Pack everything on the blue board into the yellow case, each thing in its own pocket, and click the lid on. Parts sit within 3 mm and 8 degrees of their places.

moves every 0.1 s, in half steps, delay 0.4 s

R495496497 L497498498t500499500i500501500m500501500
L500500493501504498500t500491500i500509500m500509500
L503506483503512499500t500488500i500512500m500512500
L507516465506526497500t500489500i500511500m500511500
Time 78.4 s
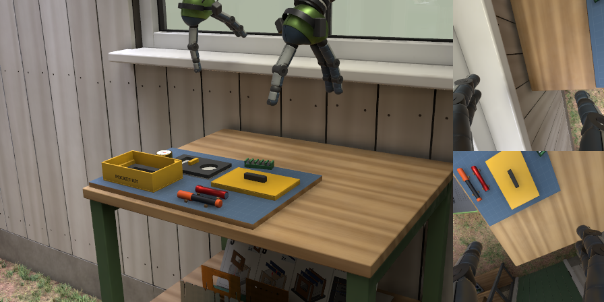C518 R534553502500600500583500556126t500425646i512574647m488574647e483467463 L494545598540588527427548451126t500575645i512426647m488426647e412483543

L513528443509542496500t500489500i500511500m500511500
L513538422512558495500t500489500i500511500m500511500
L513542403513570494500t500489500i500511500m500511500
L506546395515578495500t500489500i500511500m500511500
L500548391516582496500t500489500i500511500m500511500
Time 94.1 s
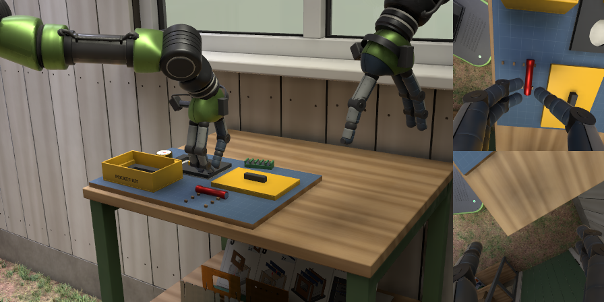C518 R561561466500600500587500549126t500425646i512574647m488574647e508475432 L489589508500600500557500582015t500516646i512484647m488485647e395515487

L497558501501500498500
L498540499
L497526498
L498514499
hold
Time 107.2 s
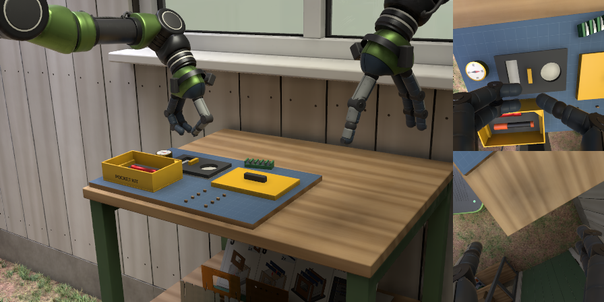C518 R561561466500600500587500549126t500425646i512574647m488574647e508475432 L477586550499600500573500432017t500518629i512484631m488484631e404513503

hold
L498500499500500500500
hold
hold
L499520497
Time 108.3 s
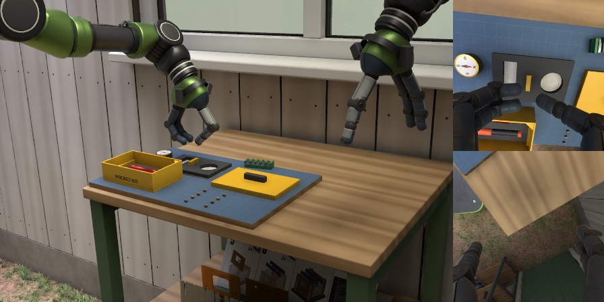C518 R561561466500600500587500549126t500425646i512574647m488574647e508475432 L478593550500600500583500444017t500518629i512484631m488484631e403513501

L498518499
hold
hold
Lt500500501
Lm500500499
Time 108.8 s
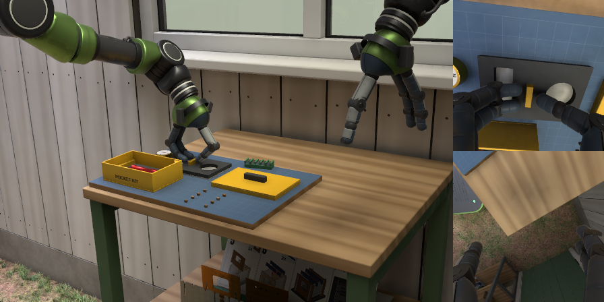C518 R561562467500600500587500549126t500425646i512574647m488574647e508475432 L478603550500600500583500444017t500518629i512484631m488484631e406512505

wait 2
Lt500496501i500505500m500505500
hold
Lt500496501i500505500
L497502498t500496501i500505500m500505500
Lt500496501i500505500m500502500
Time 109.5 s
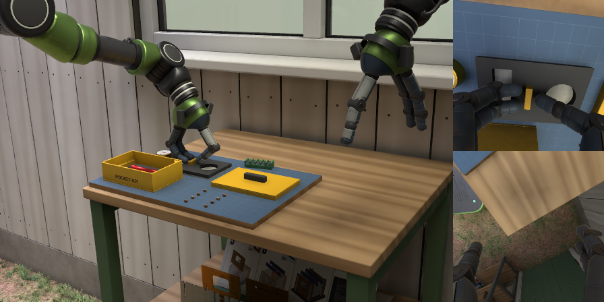C518 R561561466500600500587500549126t500425646i512574647m488574647e508474432 L478603550500600500583500444016t500517629i512484631m488484630e407512505

Lt500500501i500501500m500501500
Lt500498498i500503498m500503498
Lt500494496i500506496m500506497
Lt500491494i500508495m500508495
Lt500492495i500507496m500507496
L497496498t500492495i500507496m500507496
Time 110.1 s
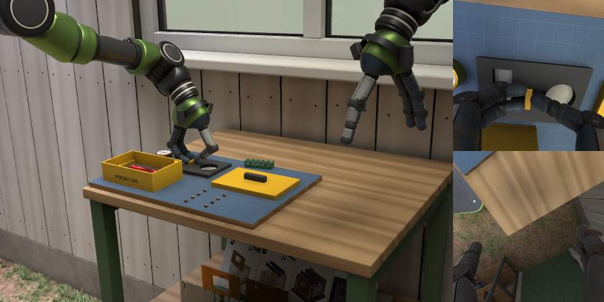C518 R561561466500600500587500549126t500425646i512574647m488574647e508474432 L478603550500600500583500444005t500511629i512489632m488489631e407512505

L497488498t500492496
L498472499
L498452499
L498436499
L498426496
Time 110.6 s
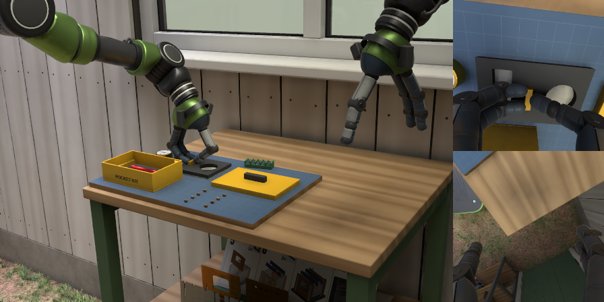C518 R561562467500600500587500549126t500425646i512574647m488574647e508475432 L478603550500600500583500444003t500510628i512490630m488490630e406512504

L499432497500502500500
L499444497
L495464497500512500500
L490480494499528502500
L484490491499548502500
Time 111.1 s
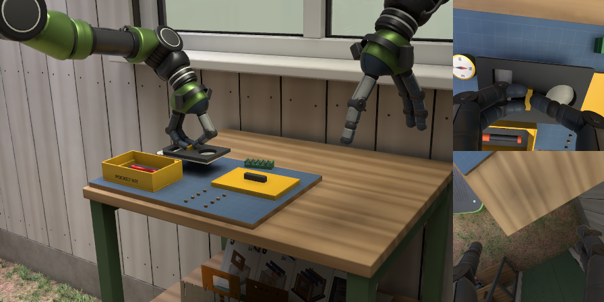C518 R561561466500600500587500549126t500425646i512574647m488574647e508475432 L478593550500600500583500444003t500510628i512490630m488490630e404513502

L480496486499568502500
L475498483499582502500
L473498482499590502500
L473496482499594502500
L472498481499596502500
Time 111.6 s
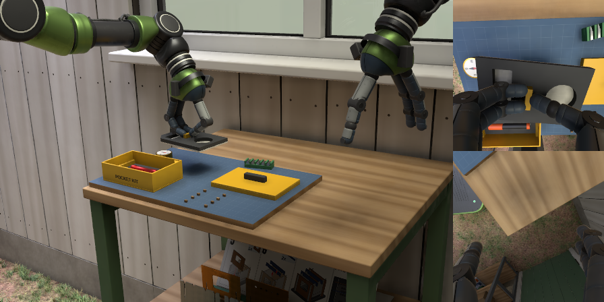C518 R561561466500600500587500549126t500425646i512574647m488574647e508475432 L476587549500600500568500427003t500510628i512490630m488490630e404513502

L482494487504594500500
L497492498513588494500
L511488509520586489500
L520486517527586486500
L522484518530588485500
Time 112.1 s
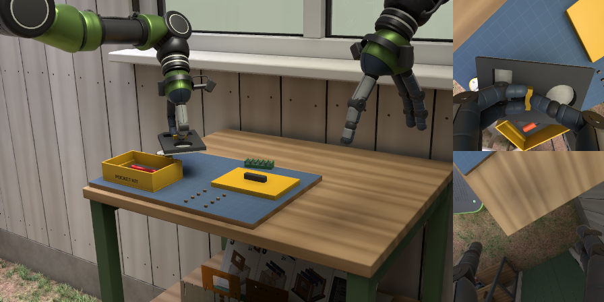C518 R561561467500600500587500549126t500425646i512574647m488574647e508475432 L471587546499600501517501401003t500510628i512490630m488490630e407512504

L520484514530588488500
L510486506527590493500
L501490498524592498500
L490494489520594505500
L477496480517594510500
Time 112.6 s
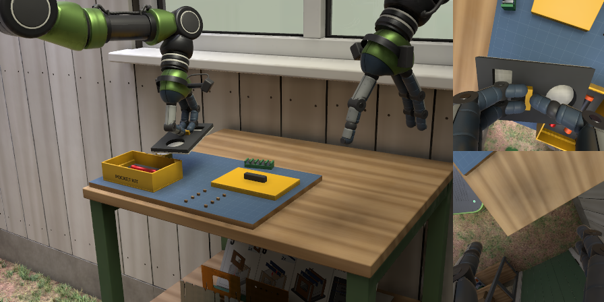C518 R561562466500600500587500549126t500425646i512574647m488574647e508475432 L474585549512598514459518411003t500510628i512490630m488490630e408512503

L465498472513594517500
L451504464507594523500
L438508456503592527500
L424512448498588531500
L419514445495586532500
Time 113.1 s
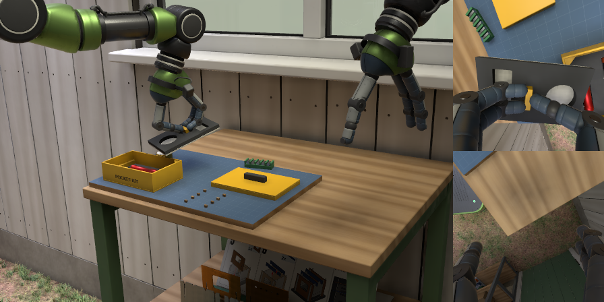C518 R561562466500600500587500549126t500425646i512574647m488574647e508475432 L473584547522596517411527463003t500510628i512490630m488490630e404513497

L421514449494584529500
L434510459496578523500
L450508471498570515500
L469508482500556507500
L483516490501538503500
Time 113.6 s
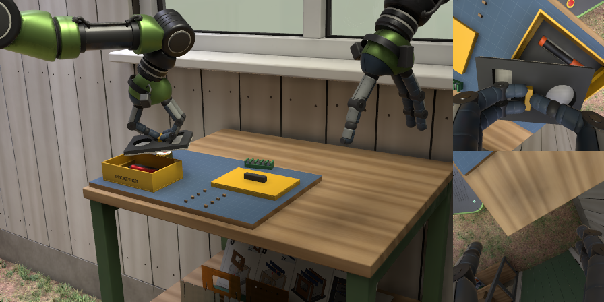C518 R561561466500600500587500549126t500425646i512574647m488574647e508475432 L459586538510599506403508522003t500510628i512490630m488490630e395515490

L491518495
hold
hold
hold
hold
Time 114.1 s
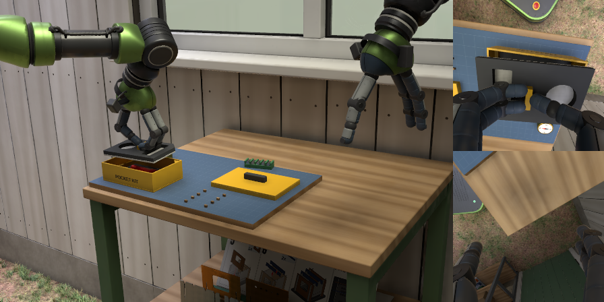C518 R561561466500600500587500549126t500425646i512574647m488574647e508474432 L452589534505600502417503555003t500510628i512490630m488490630e388515486

L498510499499500497500
L498518499
L497520498
L494512499
L494508499499500502500
L497506498499500506500
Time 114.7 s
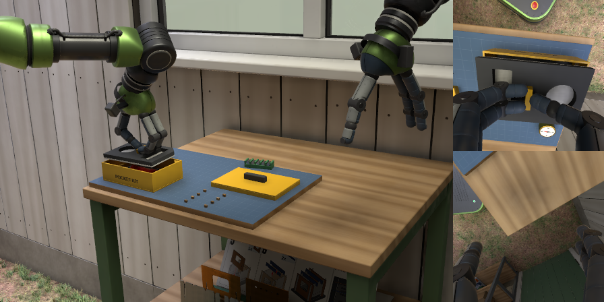C518 R561561466500600500587500549126t500425646i512574647m488574647e508474432 L452590534505600502417503556003t500510628i512490630m488490630e387515486

L500510500498500508500
L501514498497500510500
L500518500
L500520500
L500520500
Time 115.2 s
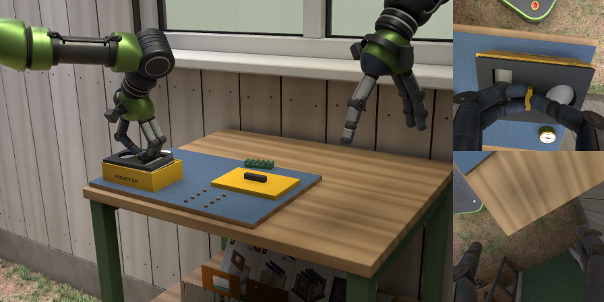C518 R561561466500600500587500549126t500425646i512574647m488574647e508474432 L452593534504600501417503556003t500510628i512490630m488490630e389515487

L498516499
L498510499
hold
hold
hold
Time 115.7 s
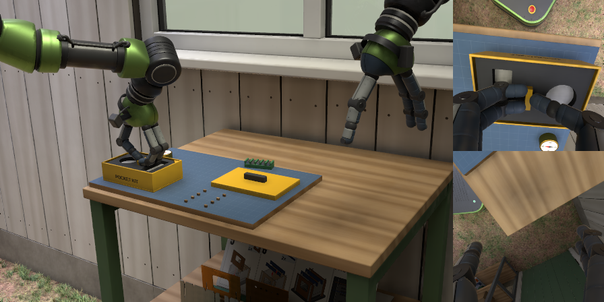C518 R561561466500600500587500549126t500425646i512574647m488574647e508474432 L452597534500600500417500556003t500510628i512490630m488490630e392515488

Lt500494497i500506497m500506497
Lt500498499i500502499m500502499
Lt500501500i500499500m500499500
Lt500502500i500498500m500498500
Lt500503500i500497500m500497500
Lt500503500i500497500m500497500
hold
Lt500503501i500498500m500498500
Li500498500
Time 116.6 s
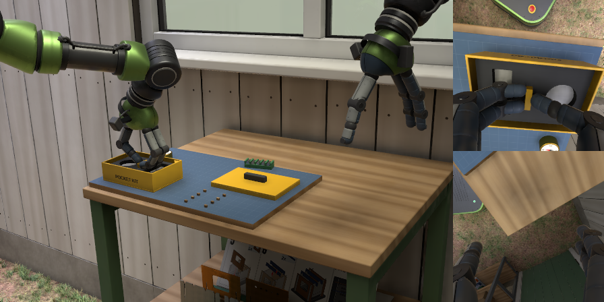C518 R561561466500600500587500549126t500425646i512574647m488574647e508474432 L452598534500600500417500556008t500513627i512488630m488487630e392515488

L498494499
L498486499t500502501
L498472499i500501500
L498456499i500500501
L497446498t500500501
L497444498
L498454499t500500501
L498466499m500499501
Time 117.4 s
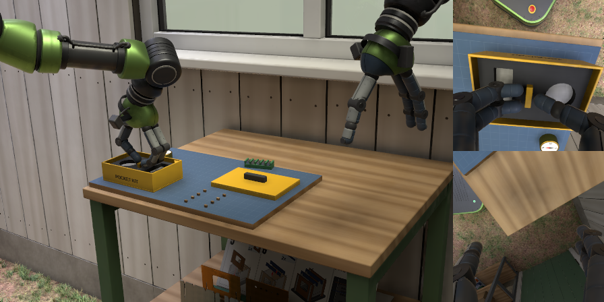C518 R561561466500600500587500549126t500425646i512574647m488574647e508474432 L452596534501600500417500556013t500515628i512485630m488485630e391515488

L498480499
Lt500501500
hold
hold
hold
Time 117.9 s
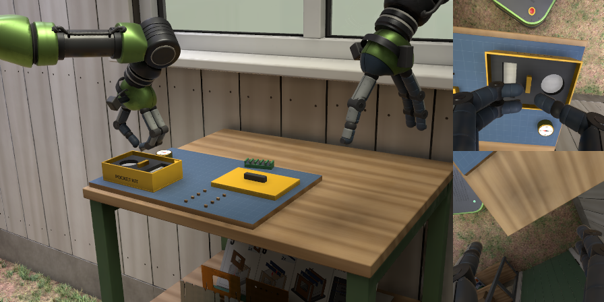C518 R561561466500600500587500549126t500425646i512574647m488574647e508474432 L452587534501600500417501556013t500516629i512485631m488485630e389515487

Lt500502503i500497502m500498502
Lt500515512i500485511m500486511
Lt500536518i500464517m500464517
Lt500549514i500452514m500452514
Lt500542505i500457505m500457505
Lt500525498
Lt500511497i500488497m500488497
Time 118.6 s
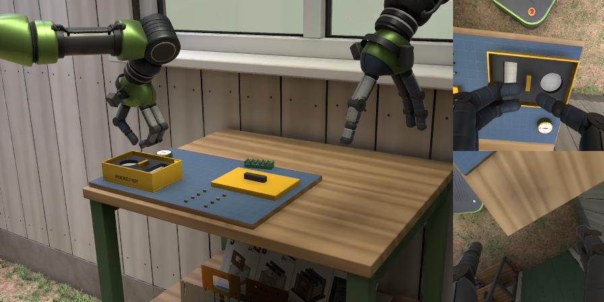C518 R561561466500600500587500549126t500425646i512574647m488574647e508474432 L452586534501600500417500556022t500520634i512481634m488481634e389515487

hold
Li500498499
L506498501500504500500t500492500i500508500m500508500
L517498503500512500500t500488500i500513500m500513500
L542498508500526500500t500489500i500512500m500512500
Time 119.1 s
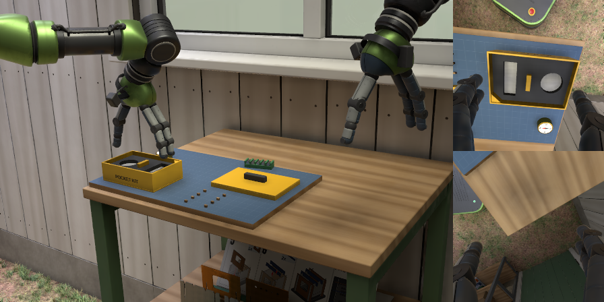C518 R561561466500600500587500549126t500425646i512574647m488574647e508474432 L452586534501600500417500556126t500573646i512428647m488428647e389515487

L571500514500544500500t500490500i500511500m500511500
L599498521500560500500t500489500i500511500m500512500
L619498526502572501500t500489500i500512500m500512500
L629498530500578500500t500490500i500511500m500511500
L633498530500582500500t500489500i500512500m500512500
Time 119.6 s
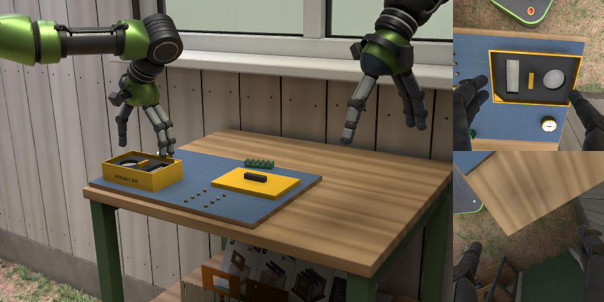C518 R561561466500600500587500549126t500425646i512574647m488574647e508474432 L454586534500600500421500561108t500564646i512438647m488438647e390515487

L635498531501584498500t500489500i500512500m500512500
L636496529501584498500t500489500i500512500m500512500
L636496529501584498500t500489500i500512500m500512500
L635496531501584498500t500488500i500512500m500512500
L624498529501578498500t500488500i500511500m500511500
